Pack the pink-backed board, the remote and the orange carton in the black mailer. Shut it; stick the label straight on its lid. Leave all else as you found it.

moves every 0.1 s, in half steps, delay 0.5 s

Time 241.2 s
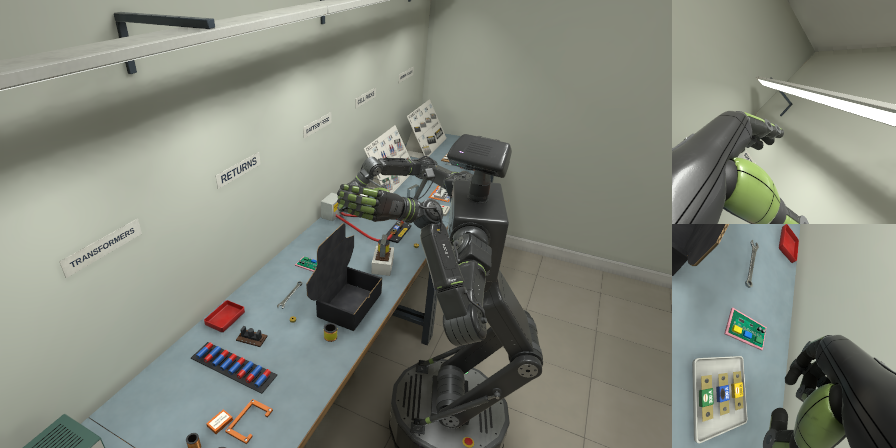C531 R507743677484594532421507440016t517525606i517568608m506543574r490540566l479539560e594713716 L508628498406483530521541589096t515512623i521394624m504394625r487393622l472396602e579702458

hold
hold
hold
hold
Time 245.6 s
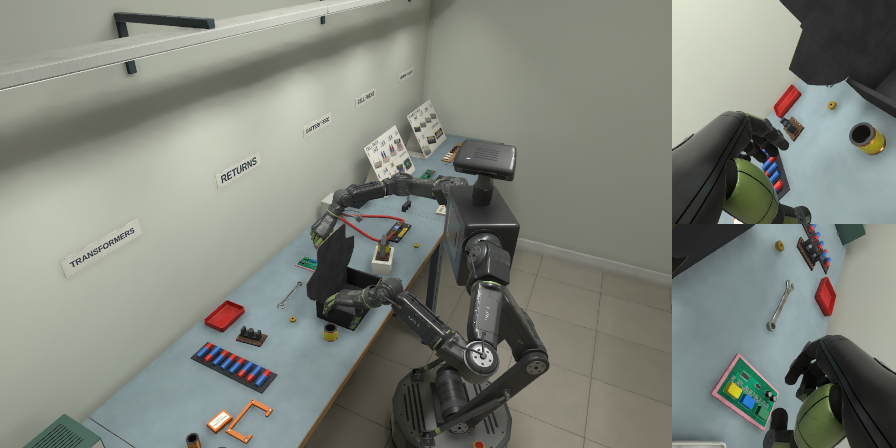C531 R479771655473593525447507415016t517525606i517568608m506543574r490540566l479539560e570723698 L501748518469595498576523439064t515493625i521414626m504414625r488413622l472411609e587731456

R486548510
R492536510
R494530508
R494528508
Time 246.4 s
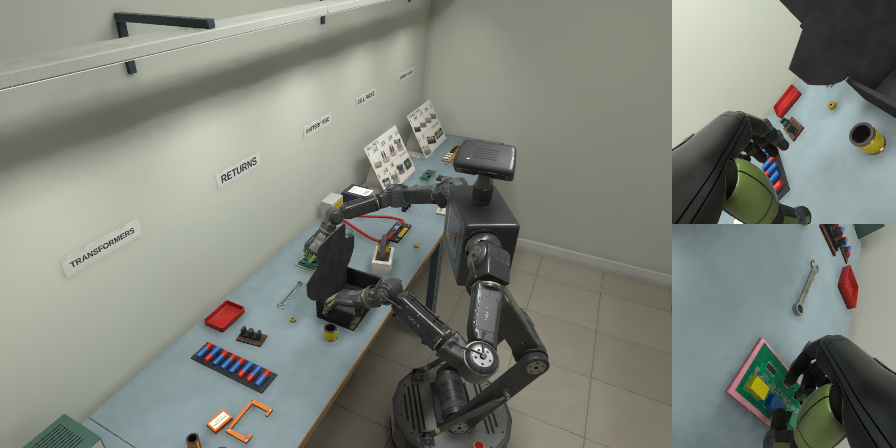C531 R472793656473593524450507414016t517525606i517568608m506543574r490540566l479539560e565732690 L501748518469595498576523439064t515493625i521414626m504414625r488413622l472411609e587731456

L501498502
R503506503t500505500i500498502
R503502503i500497502
R503500503t500499500
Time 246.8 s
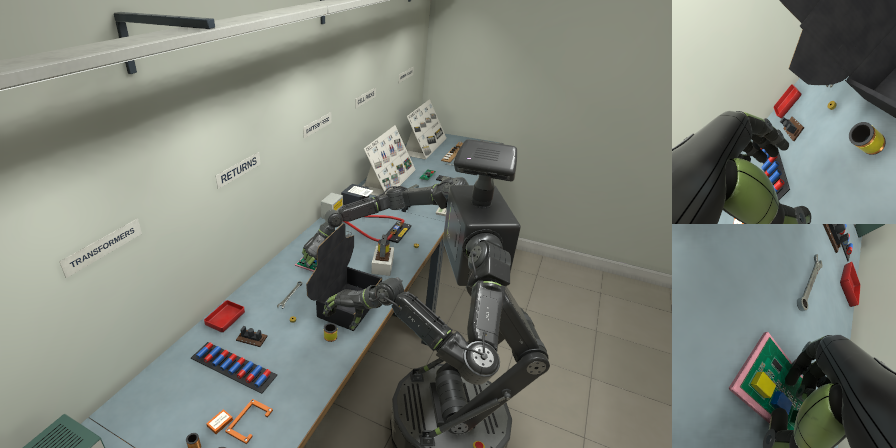C531 R470796656472593523450506414015t517525606i518567606m506543574r490540566l479539560e564734688 L501748518469595498576523439064t515493625i521414626m504414625r488413622l472411609e587731456

Ri500496501
Ri501496501
R505502503i501496501
Ri501496501
Ri500495500
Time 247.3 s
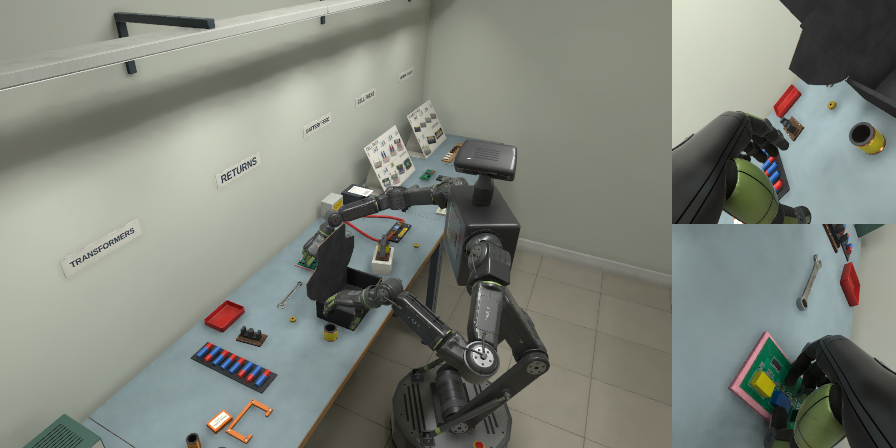C531 R470796656472593523450506414013t517526607i518565607m506543574r490540566l479539560e564734689 L501748518469595498576523439064t515493625i521414626m504414625r488413622l472411609e587731456

Ri500495500
Ri500495500
Ri501496501
Ri501496500
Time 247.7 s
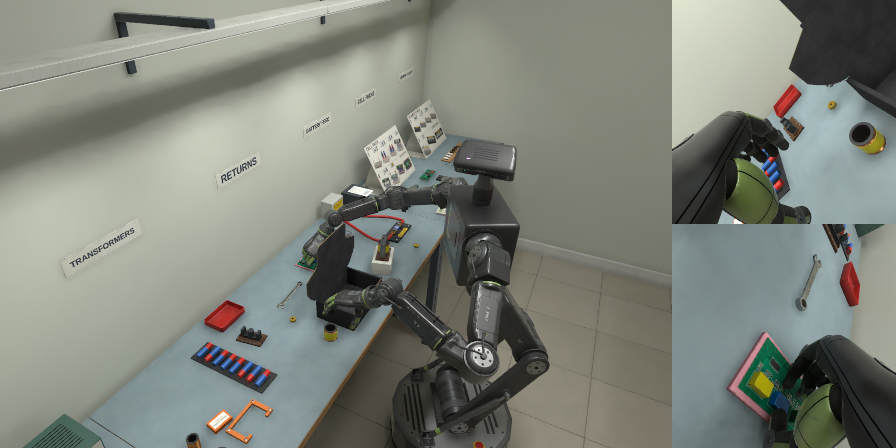C531 R470795656472593523450506414012t517525606i519560608m506543574r490540566l479539560e564734689 L501748518469595498576523439064t515493625i521414626m504414625r488413622l472411609e587731456

Rt500502499i500499499
Rt501509497i501494496m500500498r500500498l500500498
Rt501515495i502490493m500500497r500500497l501500497
Rt501515494i502488492m500500497r500500497
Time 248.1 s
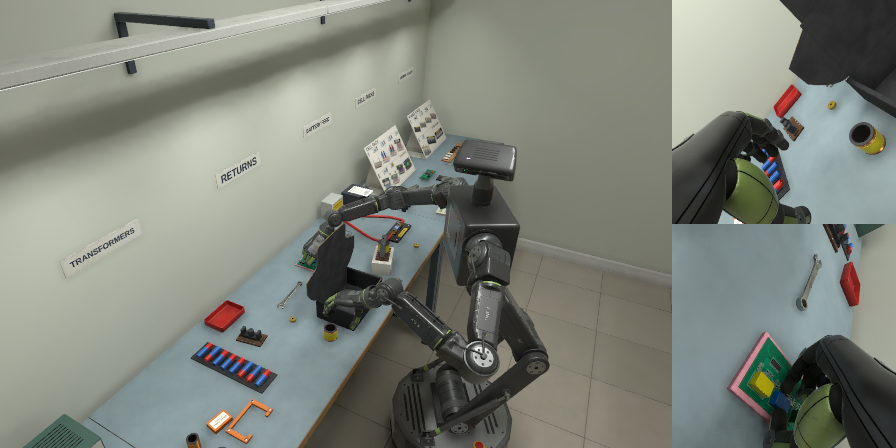C531 R470795656472593523450506414009t517525606i519554608m506543574r490540566l479539560e564734689 L501748518469595498576523439064t515493625i521414626m504414625r488413622l472411609e587731456

Ri503486491m500500497r500500497l501501497
Rm500500497r500500497
Rm500500497r500500497l500500498
R500500500m500500497r500500497l500500498
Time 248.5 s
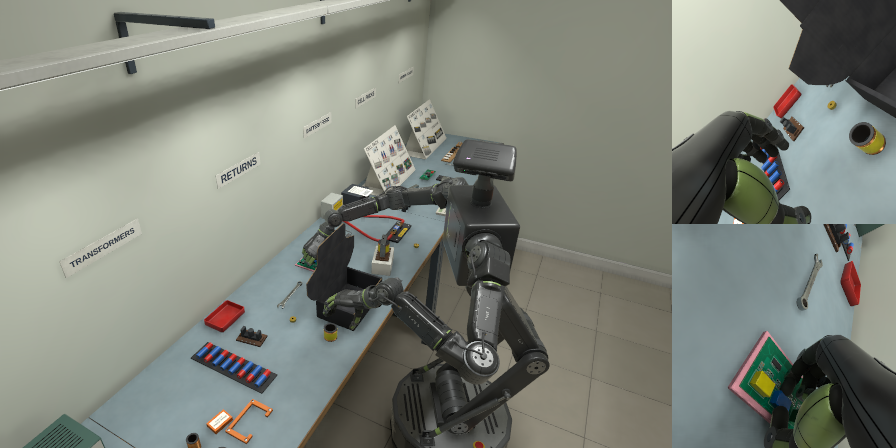C531 R470796657472593523450507414006t517528606i519553607m506543573r490540565l479539559e564734689 L501748518469595498576523439064t515493625i521414626m504414625r488413622l472411609e587731456

R500488500e499488504
R503470497m500500497r500501497l500501498
R509448493t501509493m500500497l500501498
R520428488t500504495i503489493m500500497
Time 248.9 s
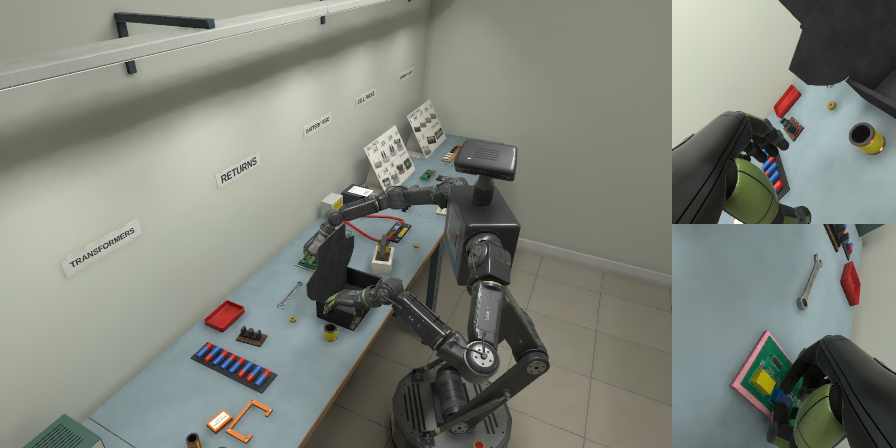C531 R471795657472593524450507414003t517531608i519555608m507544569r490540561l479540555e564734689 L501748518469595498576523439064t515493625i521414626m504414625r488413622l472411609e587731456

R530402488t499502496i502490494m500501498r499501498l500501499
R542390493500496500500t499504495i502488492l500501499
R557390509500488500500t500506495i503487491m500501499r499501499
R570400527500480500500t500508495i502486491r500502499
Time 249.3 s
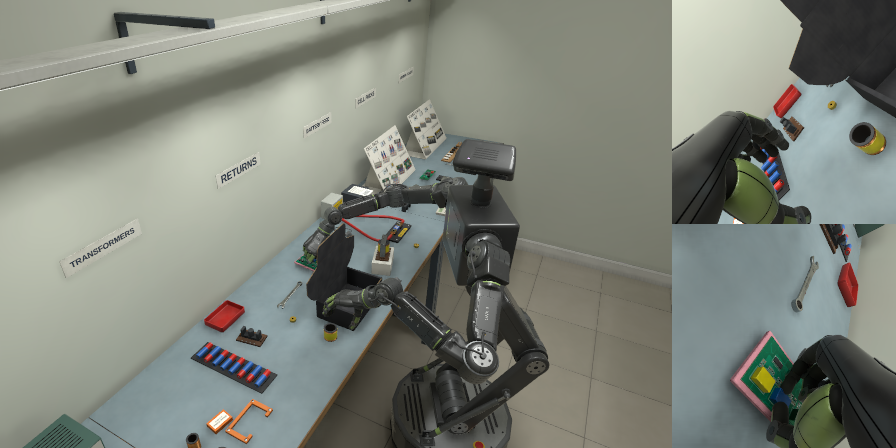C531 R471790656472593524450507414003t518531608i518556609m507544565r491541558l479541552e564731691 L500748518469595498576523439064t515493625i521414626m504414625r488413622l472411609e587731456

R581412544500474500500t501508494i501485489
R585424553499472498500t500510493i503483488r500501500
R583434552499472498500t500510492
R570444543499476498500
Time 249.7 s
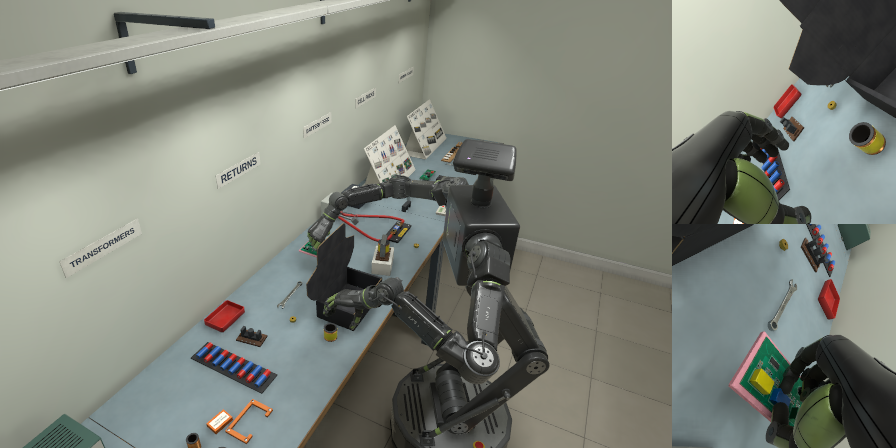C531 R479769655471593523453507412004t517531607i521555609m507545563r490542556l478542551e570723699 L501748518469595498576523439064t515493625i521414626m504414625r488413622l472411609e587731455

R550458532499482498500
R532472520499488498500
R515486508
R504494501
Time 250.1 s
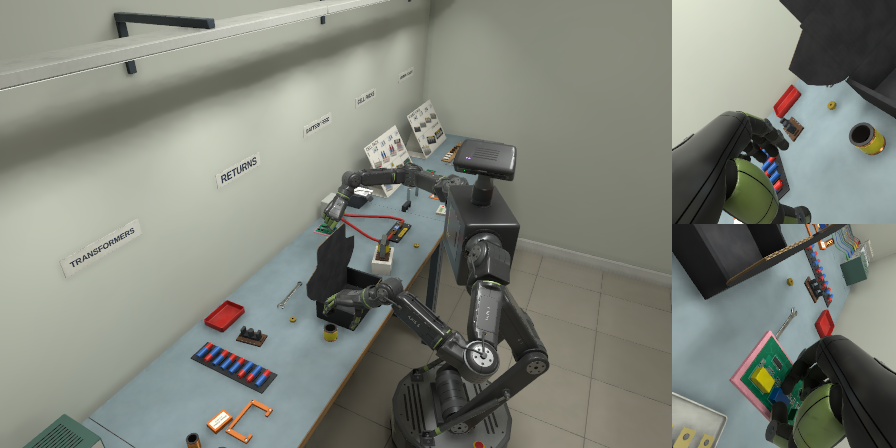C531 R496752665467593517471507405004t519531608i519555609m507545562r490543556l478542551e584714708 L501748518469595498576523439064t515493625i521414626m504414625r488413622l472411609e587731456

hold
hold
B499502498
B496508490
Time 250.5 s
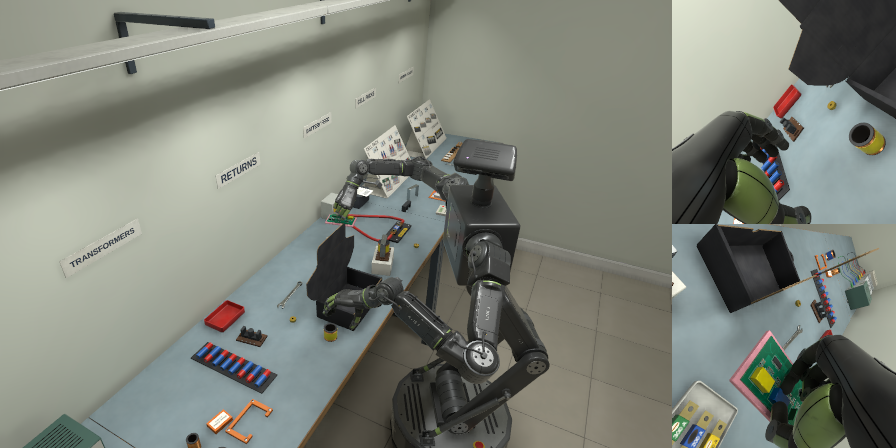C531 R504746669466593514480507402004t519531608i519555609m507545562r490543556l478542551e590711711 L501748518469595498576523439064t515493625i521414626m504414625r488413622l472411609e587731456

B490519478
R505494495501500502500 B484530465
R508490490t498510492 B480540454
B477549445
B474555438
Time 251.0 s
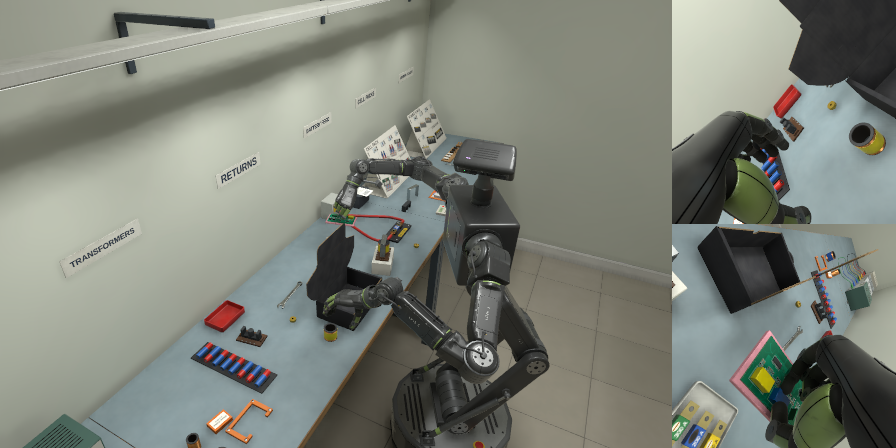C531 R504746670467593514480507402004t519531608i519555609m507545562r490543556l478542551e593711710 L501748519469595498575523438064t515493625i521414626m504414625r488413622l472411609e586731455

B473558434
B473558432
B473557434
B475553439
